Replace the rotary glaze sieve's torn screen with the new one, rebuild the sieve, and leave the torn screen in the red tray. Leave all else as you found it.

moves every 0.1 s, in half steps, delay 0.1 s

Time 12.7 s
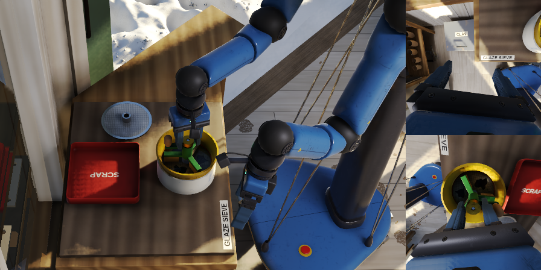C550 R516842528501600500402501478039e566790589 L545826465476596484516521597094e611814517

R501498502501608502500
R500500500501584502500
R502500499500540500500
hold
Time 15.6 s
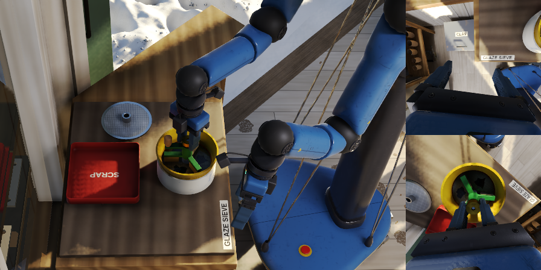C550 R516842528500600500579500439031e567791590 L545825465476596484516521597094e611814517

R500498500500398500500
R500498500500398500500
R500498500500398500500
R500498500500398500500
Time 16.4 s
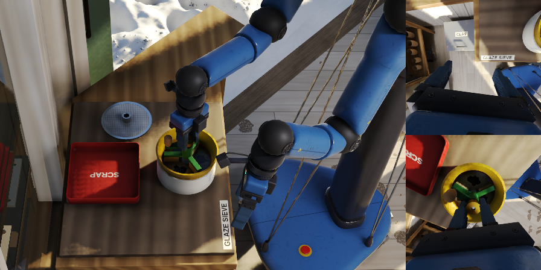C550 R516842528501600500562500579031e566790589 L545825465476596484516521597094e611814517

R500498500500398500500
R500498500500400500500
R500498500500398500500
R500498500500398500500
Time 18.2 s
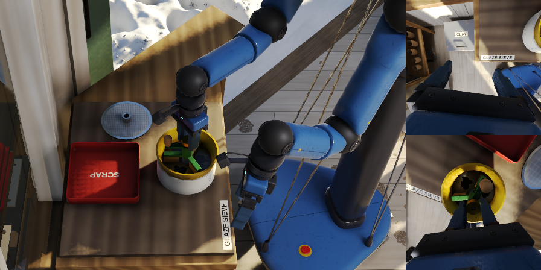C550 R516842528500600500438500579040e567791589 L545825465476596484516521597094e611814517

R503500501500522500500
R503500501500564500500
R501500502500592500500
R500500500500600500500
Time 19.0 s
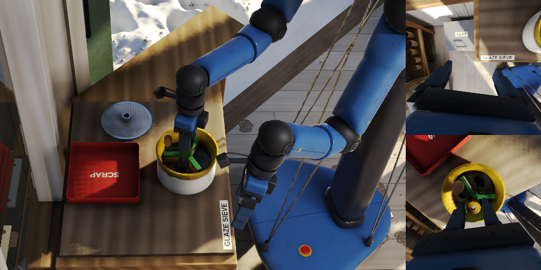C550 R516842528500600500542500591039e567791589 L545826465476596484516521597094e611814517

R500498500500602500500
R501498502500600500500
R503500501500600500500
R502500499500602500500
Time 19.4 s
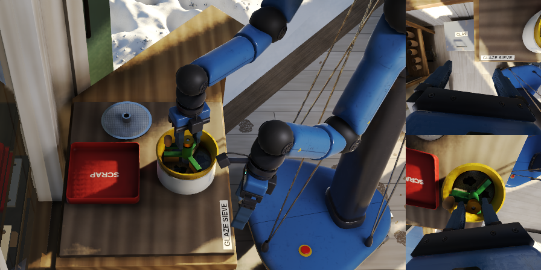C550 R516842528500600500594500535039e567791590 L545826465476596484516521597094e611814517

R500500500500602500500
R500500500500602500500
R500500500500602500500
R500498500500602500500
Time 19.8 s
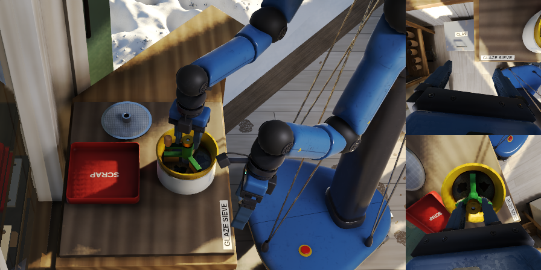C550 R516842528500600500591500458039e567791590 L545826465476596484516521597094e611814517

R500498500500600500500
R500498500500600500500
R500500500500602500500
R501500502500602500500
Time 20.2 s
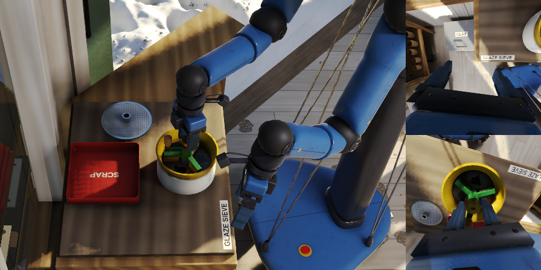C550 R516842528500600500536500407039e567790589 L545825465476596484516521597094e611814517

R501500502500602500500
R500500500500602500500
R500498500500602500500
R502498499500602500500
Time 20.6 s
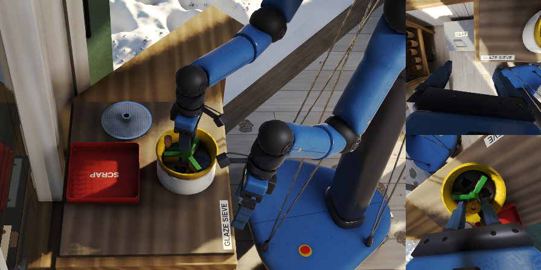C550 R516842528500600500459501409039e566790589 L545825465476596484516521597094e611814517

R502500499500600500500
R500500500500602500500
R500498500501602502500
R500498500501602502500
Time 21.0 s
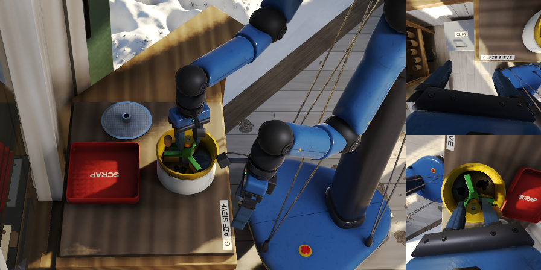C550 R516842528500600501404500473039e566790589 L545826465476596484516521597094e611814517

R501500502498602501500
R501500502498600501500
R500500500500578500500
R500500500500538500500
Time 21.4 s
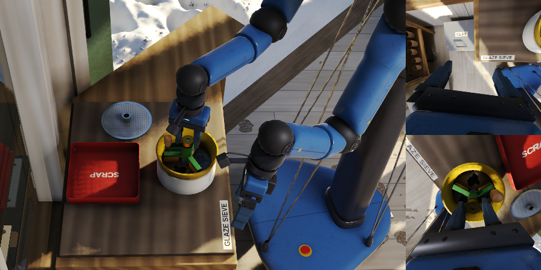C550 R516842528500600500407500537039e567791590 L545825465476596484516521597094e611814517

hold
hold
R502498499500498500461
hold
R500500500
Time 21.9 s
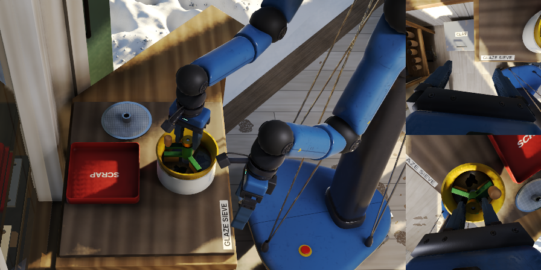C550 R516842528500600500411500546039e567791590 L545826465476596484516521597094e611814517

hold
hold
hold
R500498500500494500500
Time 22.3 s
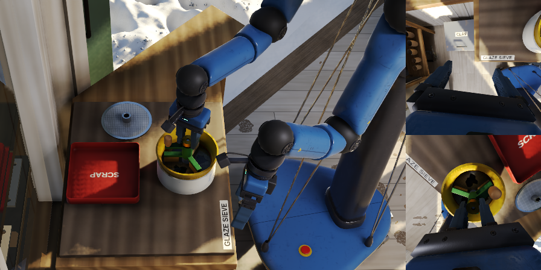C550 R516842528500600500411500545029e567791590 L545825465476596484516521597094e611814517

R500498500500458500500
R500498500500418500500
R500498500500402500500
R500498500500398500500
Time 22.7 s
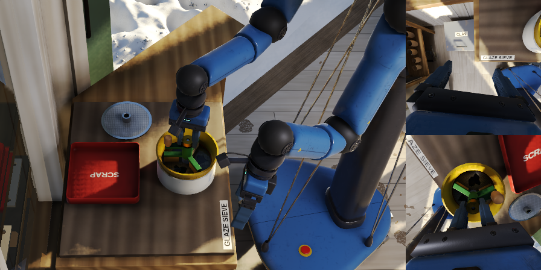C550 R516842528500600500401500515029e567791590 L545826465476596484516521597094e611814517

R500498500500398500500
R500498500500398500500
R500498500500398500500
R500498500500398500500
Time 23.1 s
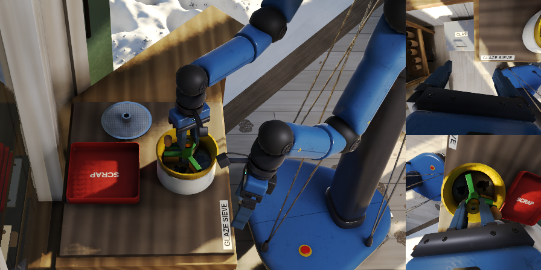C550 R516842528500600500419500441029e567791590 L545825465476596484516521597094e611814517

R500498500500398500500
R500498500500398500500
R500498500500398500500
R500498500500398500500
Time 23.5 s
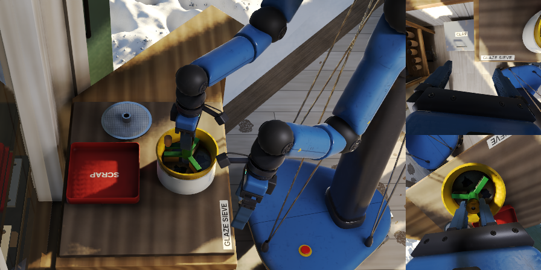C550 R516842528500600500484500401029e566790589 L545825465476596484516521597094e611814517

R500498500500398500500
R500498500500398500500
R500498500500400500500
R500498500500398500500
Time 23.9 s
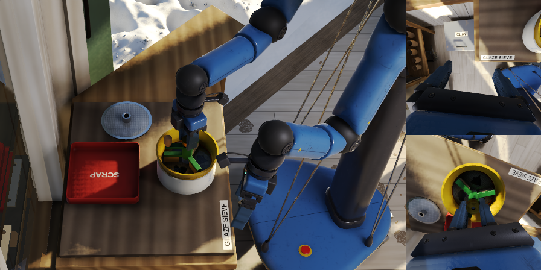C550 R516842528500600500558500419029e566790589 L545825465476596484516521597094e611814517

R500498500500398500500
R500498500500400500500
R500498500500398500500
R500498500500398500500
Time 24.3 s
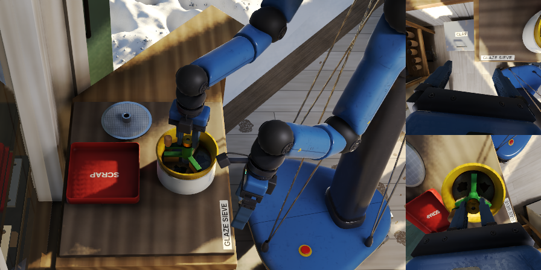C550 R516842528500600500598500483029e566790589 L545825465476596484516521597094e611814517

R500498500500398500500
R500498500500398500500
R500498500500398500500
R500498500500398500500
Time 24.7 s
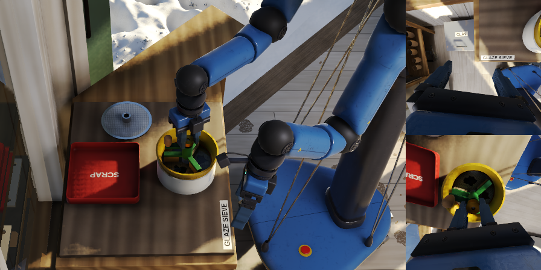C550 R516842528500600500582500557029e567790589 L545825465476596484516521597094e611814517

R500498500500398500500
R500498500500398500500
R500498500500398500500
R500498500500398500500
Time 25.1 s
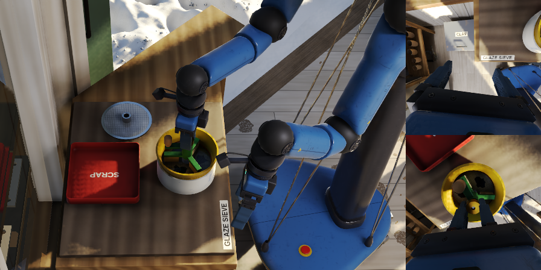C550 R516842528500600500518500598029e567791589 L545825465476596484516521597094e611814517

R500498500500400500500
R500498500500406500500
R500498500500440500500
hold
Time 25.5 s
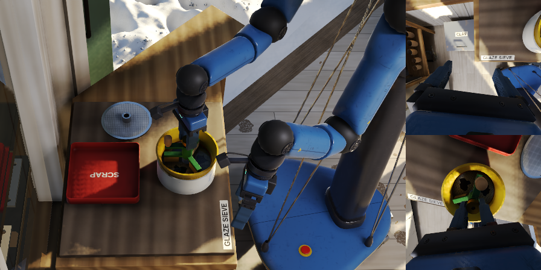C550 R516842528500600500445500584029e567791589 L545825465476596484516521597094e611814517

hold
hold
R500498500500500500510
hold
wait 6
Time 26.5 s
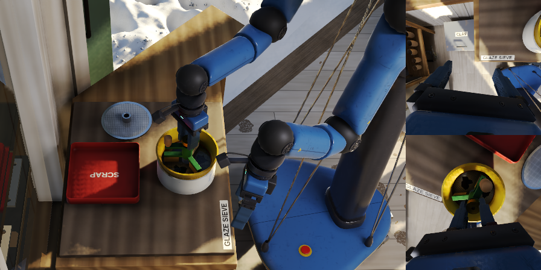C550 R516842528500600500438500579029e567791590 L545825465476596484516521597094e611814517

hold
hold
R503500501500524500500
R501500502500568500500
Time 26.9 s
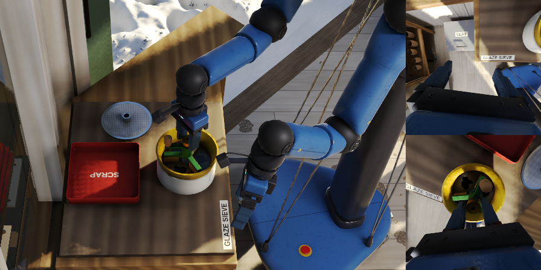C550 R516841528500600500438500579039e567791589 L545826465476596484516521597094e611814517

R500500500500598500500
R500500500500606500500
R502500499500608500500
R500500500500608500500
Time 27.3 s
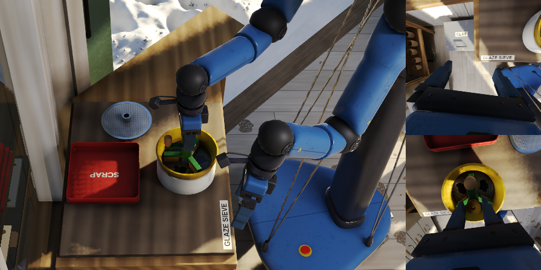C550 R516841528500600500498500600039e567791589 L545826465476596484516521597094e611814517

R500498500500608500500
R501498502500608500500
R501500502500606500500
R500500500500606500500
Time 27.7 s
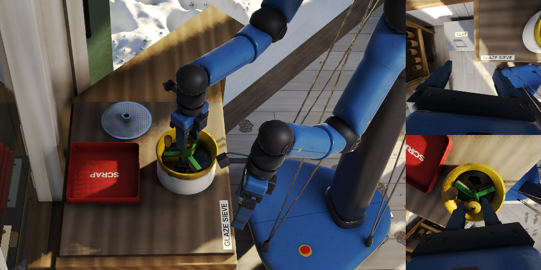C550 R516841528500600500573500569039e567791589 L545826465476596484516521597094e611814517

R500498500500582500500
R500498500500540500500
hold
hold
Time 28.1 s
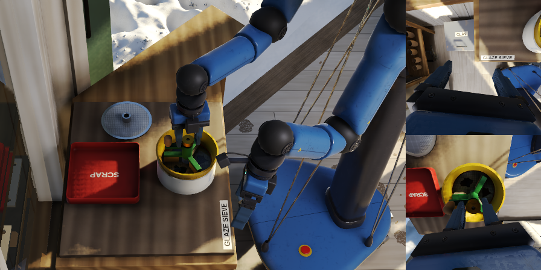C550 R516841528500600500598500518039e567791589 L545826465476596484516521597094e611814517

R500500500500498500461
hold
R502500499500500500500
hold
hold
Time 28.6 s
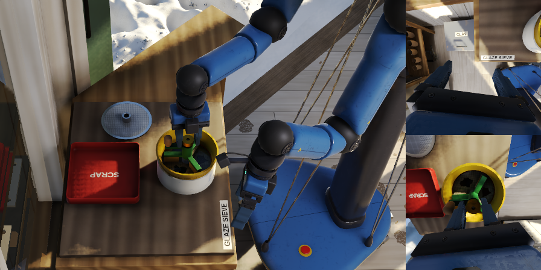C550 R516841528500600500598500518031e567790589 L545826465476596484516521597094e611814517

hold
R501498502500492500500
R501496502500454500500
R501496502500414500500
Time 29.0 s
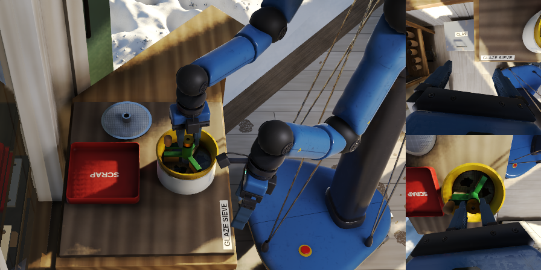C550 R516841528500600500597500525031e567791589 L545826465476596484516521597094e611814517

R501494502500396500500
R500492500500394500500
R500490500500394500500
R500490500500392500500
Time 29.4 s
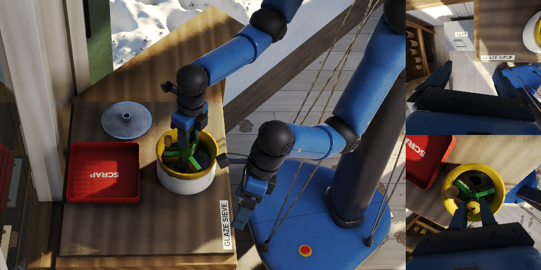C550 R516841528500600500551500586031e567791590 L545826465476596484516521597094e611814517

R500490500500392500500
R500490500500392500500
R501490502500392500500
R501498502500400500500
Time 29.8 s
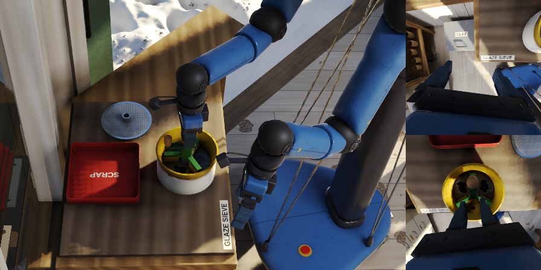C550 R516840528500600500471500596031e567790589 L545825465476596484516521597094e610814517

R500502500500438500500
hold
hold
R501500502500500500500
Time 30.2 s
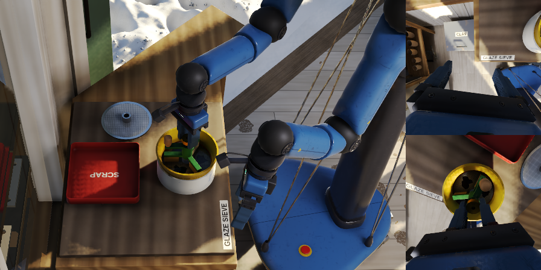C550 R516840528500600500438500578031e566790589 L545826465476596484516521597094e611814517

hold
R502494499 L500498500500500500460
R501462502 L500498500500500500460
R500436513499504503500 L500500500500500500460
R498450547493512511500
R498478582489518518500 L503498501500500500460
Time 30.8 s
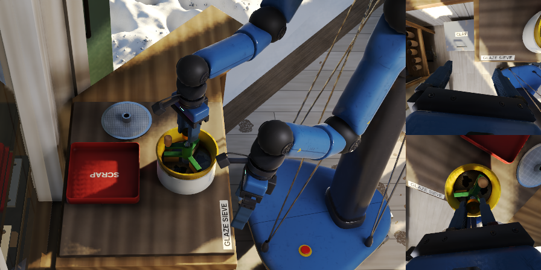C550 R516833529499600499439500579031e566791590 L545826465476596484516521597086e610814517

R500498602486522523500
R499508607486524523500 L499498509501500502500
R497512606486526523500 L486508538504500511500
R494512604486526523500 L473516569509502522500
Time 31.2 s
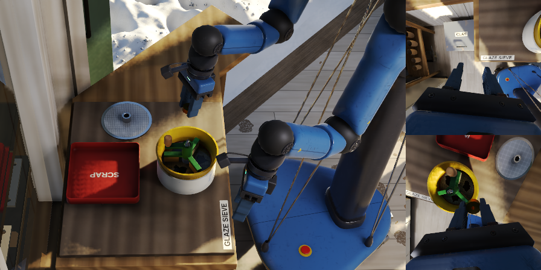C550 R515831549482598490452500588031e576806607 L545825466475596484516520597046e611814517

R496510604486524523500 L465518590513502529500
R497508606487524525500 L462518602514502533500
R497508606487524525500 L461518604514504533500
R499508605486524523500 L462520606514504533500
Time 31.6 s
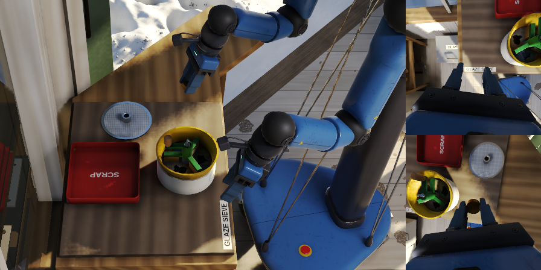C550 R514833572462591485470504595031e591816626 L538829484456590492513515598046e621818527

R496508604484524524500 L459520605515502535500
R496508604485524526500 L461518604517502535500
R496508604487524525500 L461518604517502535500
R496508604486524523500 L464518599514502533500
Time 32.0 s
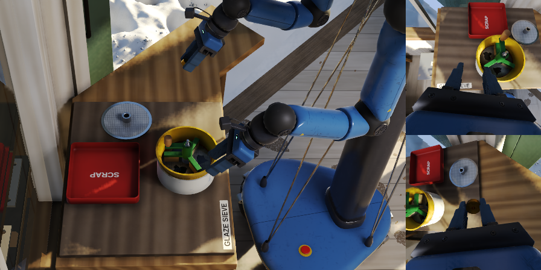C550 R514835596444581483486511598031e611819642 L529834508435576503512507599046e635819536

R499508605486524523500 L470514585511504528500
R498506603486524523500 L476510564509502522500
R497506587488520521500 L487506533506502513500
R499504563492516515500 L497502509
